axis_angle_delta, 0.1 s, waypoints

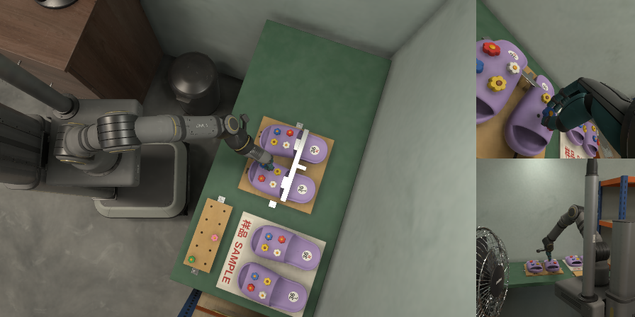R 597 -29 110, 15 -23 -96, 84 -49 25, 17, tips 12 20 105, 18 49 106, 4 51 105. Base. Camera 510 -187 1236, 0 15 -99, 100 0 0

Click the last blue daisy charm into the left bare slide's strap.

position: 0.4 -0.4 -1.1; rotation: 0.20 -0.21 -0.96 3.9; gripper: 0.3; thumb: 0.1 1.0 -0.2; index: -0.1 -0.7 -0.3; middle: 0.0 -0.3 -0.2
base: 0.0 0.0 0.0
